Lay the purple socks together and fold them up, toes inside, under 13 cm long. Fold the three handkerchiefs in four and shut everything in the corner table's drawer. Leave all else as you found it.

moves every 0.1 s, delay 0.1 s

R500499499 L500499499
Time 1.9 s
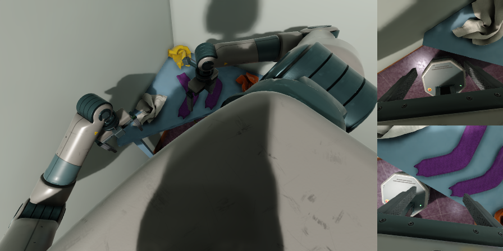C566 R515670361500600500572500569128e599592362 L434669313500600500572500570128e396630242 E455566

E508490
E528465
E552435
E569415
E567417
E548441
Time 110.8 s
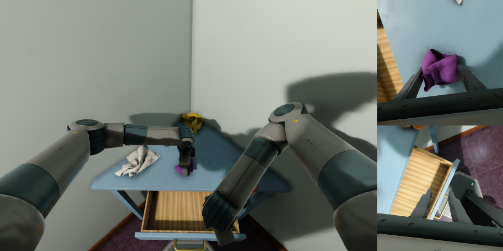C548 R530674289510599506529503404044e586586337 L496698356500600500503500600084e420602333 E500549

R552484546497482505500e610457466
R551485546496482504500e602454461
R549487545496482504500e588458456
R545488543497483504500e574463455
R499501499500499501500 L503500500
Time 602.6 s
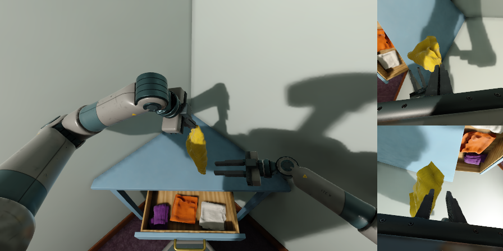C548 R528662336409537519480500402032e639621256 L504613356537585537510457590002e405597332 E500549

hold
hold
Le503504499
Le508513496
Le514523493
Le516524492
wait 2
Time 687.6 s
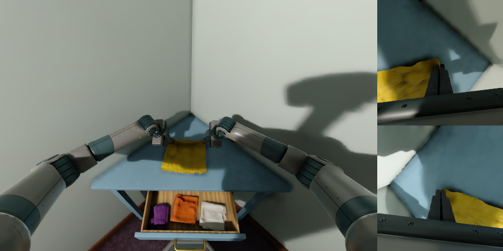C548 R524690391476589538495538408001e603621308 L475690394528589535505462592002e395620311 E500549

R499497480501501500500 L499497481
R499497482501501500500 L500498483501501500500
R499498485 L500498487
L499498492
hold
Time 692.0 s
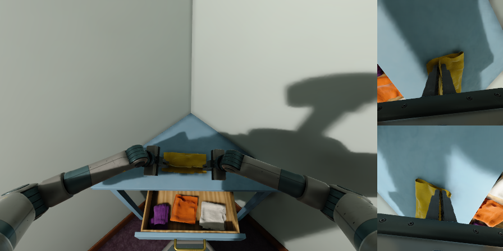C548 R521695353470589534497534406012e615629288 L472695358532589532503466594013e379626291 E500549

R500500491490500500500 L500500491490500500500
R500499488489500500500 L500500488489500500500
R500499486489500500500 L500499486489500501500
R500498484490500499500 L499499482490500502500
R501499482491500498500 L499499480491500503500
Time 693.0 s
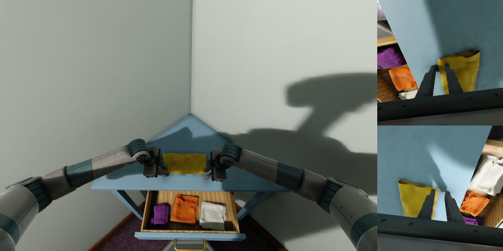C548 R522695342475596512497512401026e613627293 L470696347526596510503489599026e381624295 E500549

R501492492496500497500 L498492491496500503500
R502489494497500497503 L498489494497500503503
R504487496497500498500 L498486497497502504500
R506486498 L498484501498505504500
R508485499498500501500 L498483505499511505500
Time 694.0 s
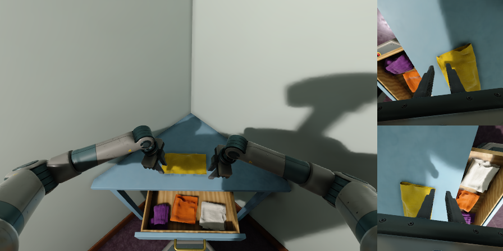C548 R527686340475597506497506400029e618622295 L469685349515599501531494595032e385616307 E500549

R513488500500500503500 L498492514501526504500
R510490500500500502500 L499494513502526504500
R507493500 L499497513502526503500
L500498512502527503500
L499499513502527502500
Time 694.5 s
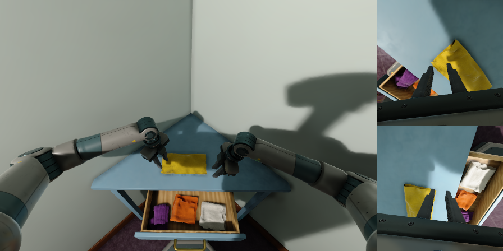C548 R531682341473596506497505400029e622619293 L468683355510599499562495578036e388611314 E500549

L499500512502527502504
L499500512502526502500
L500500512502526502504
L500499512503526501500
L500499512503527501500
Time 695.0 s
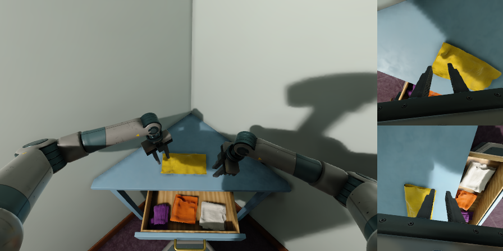C548 R531682341473596506497505400029e623619293 L468684360507600498586495551041e391607319 E500549

R500499499 L500499512503527500500
L499500512502527500500
L499500511502526500500
L500500511502524500503
L500500509502521500500
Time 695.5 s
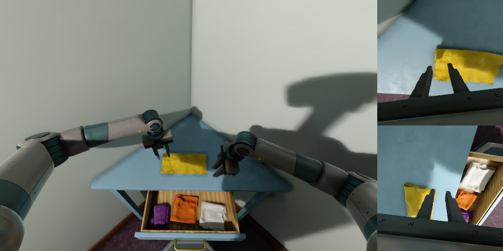C548 R531682341473596506497505400029e623619293 L468684365506600499598494517043e392603322 E500549

L500500508502518500500
L500499506501514500500
L500499504501510500500
hold
R500499499 L499499500501503500500
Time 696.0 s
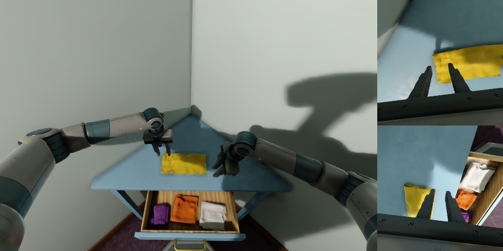C548 R531682341473596506497505400029e623619293 L468684367506600500600494498044e393601324 E500549

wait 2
L500499499
hold
L500500499
R503499497 L500504497
R507499494500499500500 L499509495
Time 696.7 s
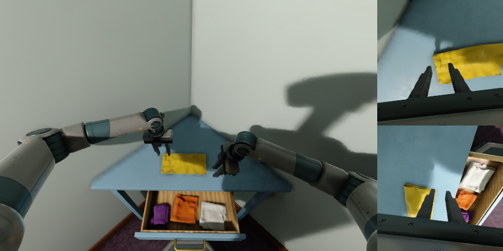C548 R531682341473596506497505400029e623619293 L468684368506600500600494497044e393601324 E500549

R515500489 L498517492
R522500485499498500500 L498523490
R530500479 L498528489
R535500476498498499500 L498529489500500500500
R540500473498498499500 L498526489e504516491
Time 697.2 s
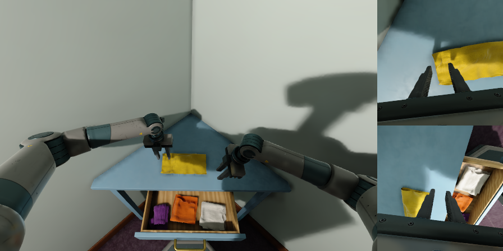C548 R539682336473596505499505400029e631616287 L468692365506600500600494497044e393605321 E500549

R543501471498497499500 L498521491500500500496
R545501469498497499500 L499513494
R545501469498497499500 L501506497500500500493
R545501469498497498500 L503502498
R542500472 L505502498500500500494
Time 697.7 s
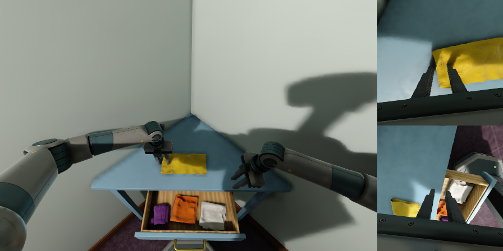C548 R555683325474597502502502400029e644607275 L467698363506600500600494497037e394609320 E500549

R538500475499497499500 L506502498
R533500478499498499500 L507501498500500499493
R525500483499498499500 L508501498
R518500487 L507501499500500498492
L507501499
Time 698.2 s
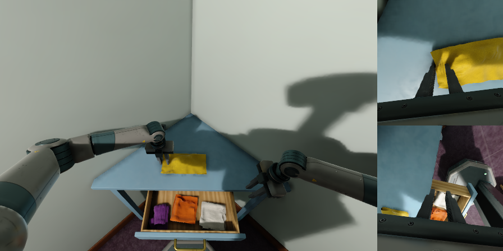C548 R569683316475597499505501400029e652598267 L469698363505600500600495498019e395609321 E500549

L505501499500500499495
R501499498 L506501499
L505501498500500500496
L504501498
L504501498500500500497
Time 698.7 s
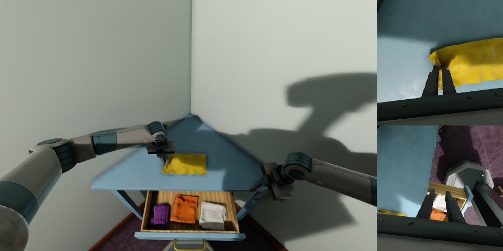C548 R570683315476597499506500400029e652597266 L471698363506600500600494498009e396610321 E500549

L504501499
L503502499
L503502499
L503502499
L503502498500500500490
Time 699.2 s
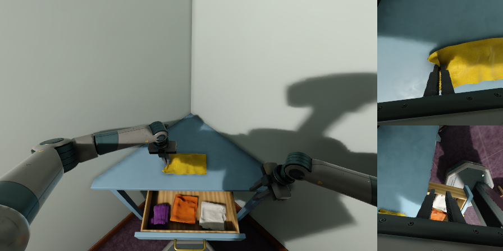C548 R571683315476597499506500400029e652597266 L472698363506600500600494498005e397610321 E500549

hold
hold
L500501498
L501498499
L502493499501500501500
L503486499502500503500
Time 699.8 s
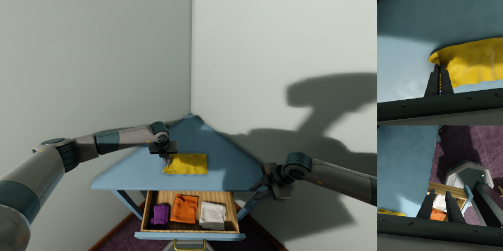C548 R570683315476597499506500400029e652597266 L473698363506600500600494498003e398610321 E500549

L503479499503500504500
L503478499503500504500
L502482499502500504500
L501488499
hold
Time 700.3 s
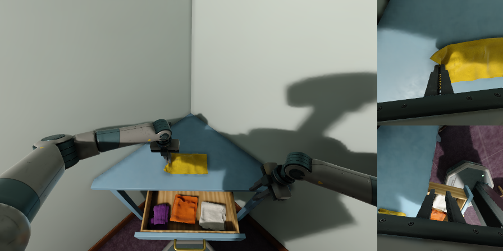C548 R570683315476597499506500400029e652597265 L474692362501600503600499498003e399607324 E500549

hold
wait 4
L498499499
hold
hold
L502495499501500501500
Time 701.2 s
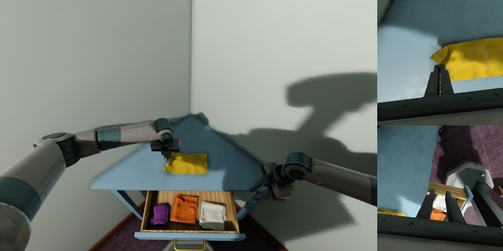C548 R570683315476597499506500400029e652597265 L474691362500600503600500498003e399607324 E500549

L506489499502500502500
L514481499503501504500
L519475499504501506500
L524472499505501508500
L527473499505500508500
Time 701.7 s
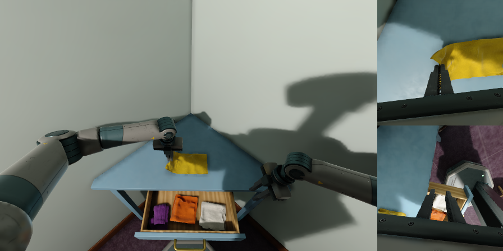C548 R571683315476597499506500400029e652597265 L478685362496600507600504497003e404604328 E500549

L528479498506500508500
L528484498506500507500
L529489498507501507500
R499499499 L529492499507501506500
L530496499506501506500e541504506
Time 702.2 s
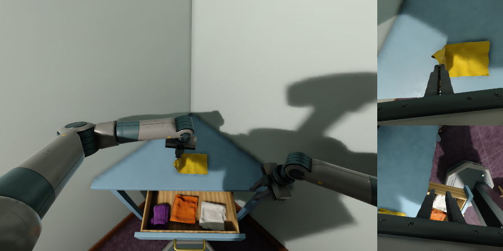C548 R570683315476597499506500400029e652597265 L489679362486598515599515497003e418603333 E500549

L530500499506501506500
L529506498505501506500
L528509498505501506500
L525511499505501505500
L522513499504501504500
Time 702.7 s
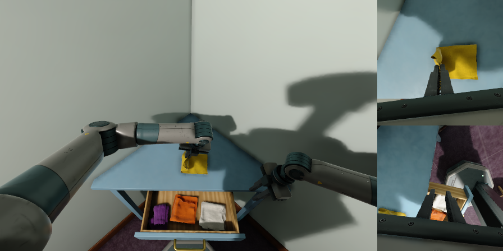C548 R570684315476597499506500400029e652597265 L501680362478595522597523498003e434605334 E500549

L519514499504501503500
L517515499503501502500
L514513498502501502500
L510510498
L506506498
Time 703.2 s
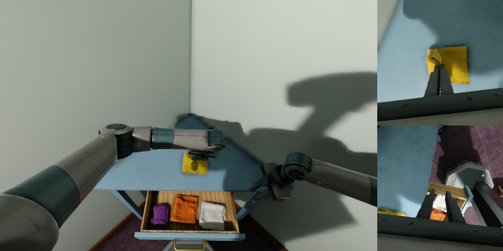C548 R570684315476597499506500400029e652597265 L509686361474593526596527497003e443607333 E500549

L502503499501500500500
hold
hold
hold
L504502499
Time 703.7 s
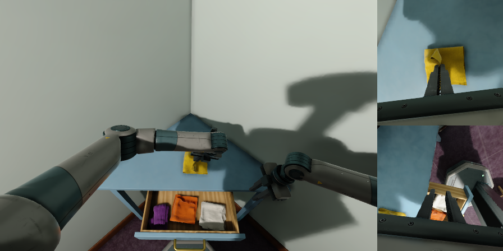C548 R570684315476597499506500400029e652597265 L509687361474593527596527497003e444608332 E500549

L508505499
L513510498
L515512498
L515513498
L513511498
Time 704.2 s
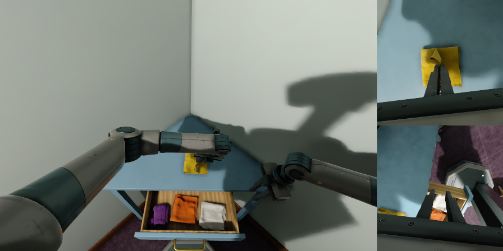C548 R570684315476597499506500400029e652597265 L514691361474593527596528497003e449609331 E500549

L511510498
L510508498
L507506498
L505504499
L502502499
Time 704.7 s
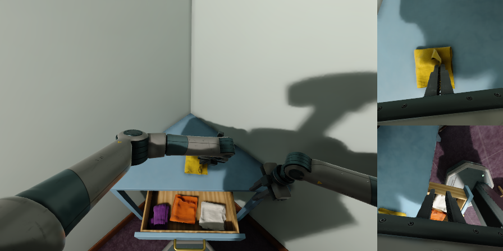C548 R570684315476597499506500400029e652597265 L518694361474593527596527498003e454611329 E500549

L501501499
hold
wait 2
L499499499499500499500
L500500499499500498500
L500500499498499497500e496504498
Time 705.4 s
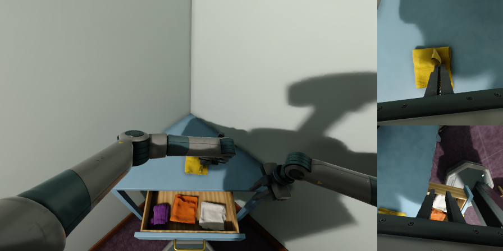C548 R570684315476597499506500400029e652597266 L518695361475593526596527497003e454611329 E500549

L501501499497499495510
L503501499496499493500
L505500499495499492514
L508500499495499491500
L510499499495499491500
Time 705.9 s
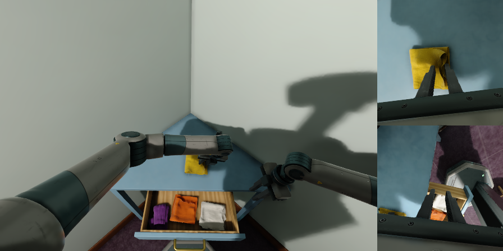C548 R570684315476597499506500400029e652597265 L520695361481596521598520497027e451612329 E500549

L513500498496500491500
L514499499497500492500
L515500498497500494500
L516500498497500495500
L517500498497500496500
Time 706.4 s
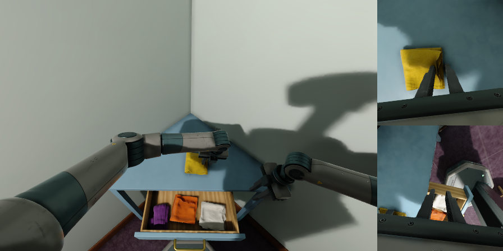C548 R570684315476597499506500400029e652597265 L525696360491598516600509497027e450612328 E500549

L517499498498500496500
L515499498498499496500
L512499498
L509497498498500497500
L507494498
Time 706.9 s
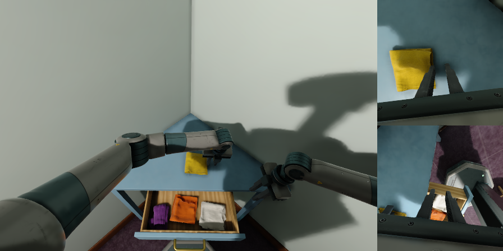C548 R570684315476597499506500400029e652597265 L531696360496599513600505498027e454612328 E500549

L505489499498500498500
L503485499498500498503
L500483499498500498500
L497482500498500498503
L493483500497500498500
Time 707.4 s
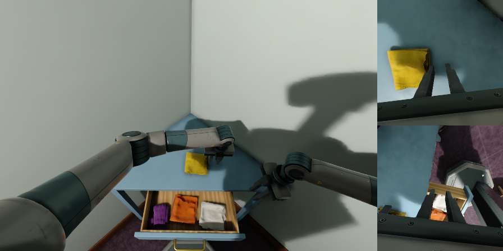C548 R570684315476597499506500400029e652597265 L533692360498599510600502497033e453611329 E500549

L490484500497500498503e489497504
L483487500497500498500e483499503
L477490500497500498503e476501502
L466493500496500498500
L456495501496500497503
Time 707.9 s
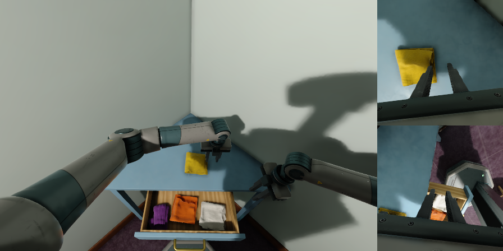C548 R570684315476597499506500400029e652597265 L528686360501600506600499497039e445610331 E500549

L448495501496500497500
L444496501497500497500
L445497501497500497500
L448497500497500497503
L458498500e461500492
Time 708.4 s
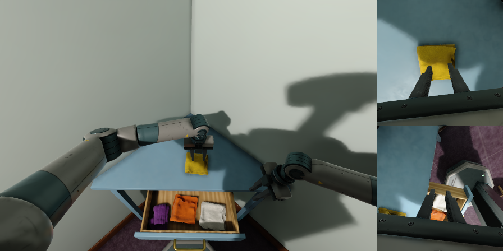C548 R570683315476597499506500400029e652597265 L509685361505600502600495497045e424609330 E500549

L468498499
L481499499499500499500
hold
hold
hold
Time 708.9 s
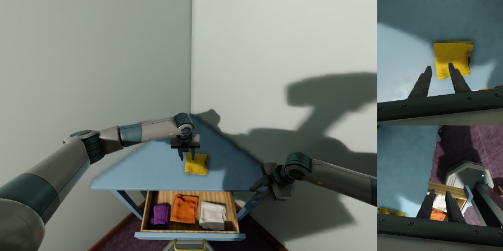C548 R570684315476597499506500400029e652597265 L499685361507600500600493497045e416609329 E500549

hold
R500499497 L499502499
R501500494 L499505500
R504500490500500499500 L499511500
R506501485501500498500 L500516500
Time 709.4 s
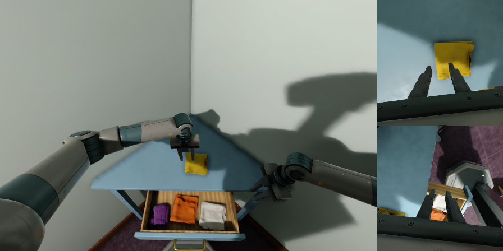C548 R571684313476597499506500400029e653596264 L499686361507600500600493497045e416610328 E500549

R509501480502501498500 L500520500
R511502475502501497500 L500523500
R514503471502501497500 L500523500
R514503468502501496500 L500522500
R516504466502502496500 L500518500
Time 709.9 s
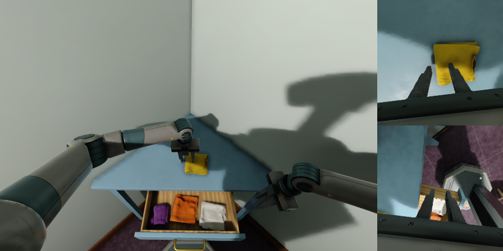C548 R575685304480598502505503400029e656592258 L499695362507600499600493497045e418613327 E500549

R516504464502502496500 L500513500500500500495
R517503464503502496500 L501508500
R518503464503501496500 L502503499500500500491
R517503464503501496500 L503501499
R517504465502501496500 L504501499500500499495
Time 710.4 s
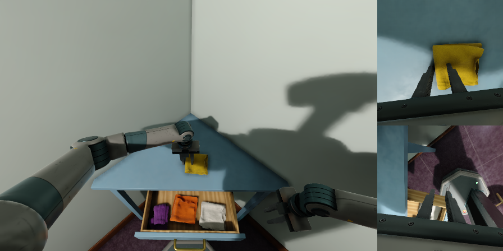C548 R583687290485599506502506400029e660585250 L500698362506600500600494497031e420614327 E500549

R515504467502502496500 L505501499
R514503470502502496500 L505501499500500499492
R512502474 L506501499500500499490
R511502478501501497500 L505501499500500499494
R508501483 L505501499
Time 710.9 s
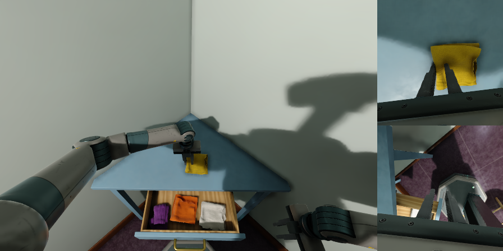C548 R588688280490599508501508400029e662579245 L501698363507600500600493498020e421614327 E500549

R505500488 L504501498500500500494
R502500492 L503501498
L503501498500500500495
L503502499
L503502499500500500495
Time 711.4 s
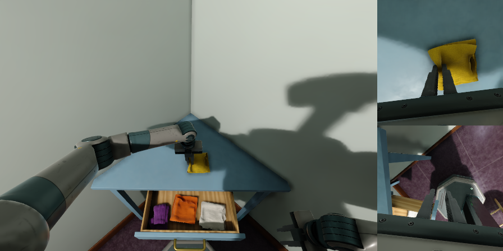C548 R589689277491599508501508400029e662578243 L503698362507600500600493498011e423614327 E500549

L504502499
L504502498500500500495
L504502498500500500495
L503502498500500500495
hold
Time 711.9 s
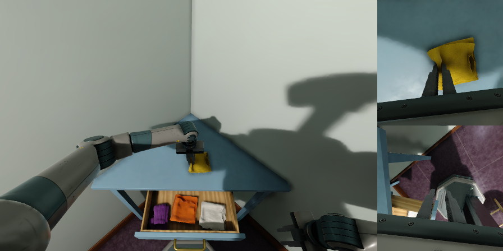C548 R589689277491599508501508400029e662578244 L504698362507600500600493497009e424614327 E500549

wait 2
L500502499
L500499499
L500496499
L500493499
L499491499
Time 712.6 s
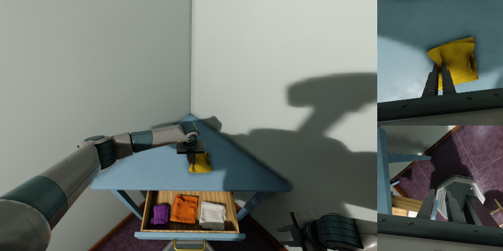C548 R589689277491599508501508400029e662578243 L505698362507600499600493497009e425614327 E500549

L499492499
hold
R499499499
hold
hold
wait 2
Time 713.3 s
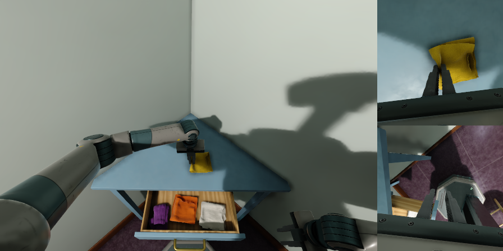C548 R589689277491599508501508400029e662578243 L505696362507600500600493498008e424613328 E500549

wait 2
L499499497500498500500
L499499495500494500500
L500499492500488500500
L500498490499483500500
L501498488499479499500e499512491
L501498486499477499500
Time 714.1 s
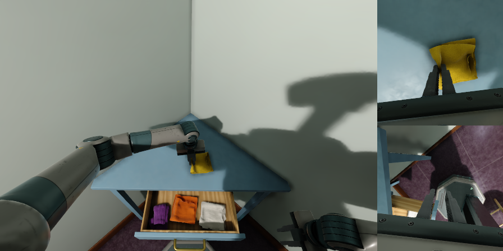C548 R589689277491599508501508400029e662578243 L505696360507600500599493513008e423615326 E500549

L501499485499475499500
L502499485499475499500
L502499486498475500500
L502499486498476499500
L504499488498477499500
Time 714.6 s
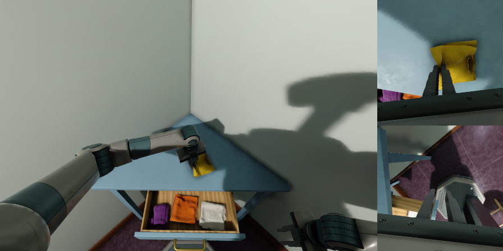C548 R589689277491599508501508400029e662578243 L506696355508600500589493545008e423620322 E500549

L504500487499478499500
L505499488499478499500
L506499488499478499500
L507499488499478499500
L508499488499478499500e508515488
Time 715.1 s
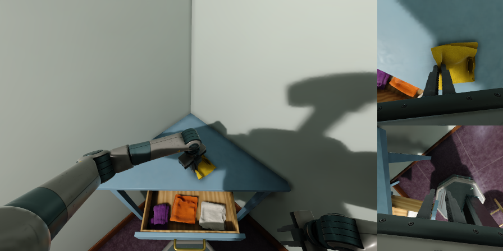C548 R589689277491599508501508400029e662578243 L508696350509600501572493570008e423625318 E500549

L509499489499477499500
L509500489499477499500
L510499490500477499500
L510499490500477498500
L511499491500477498500
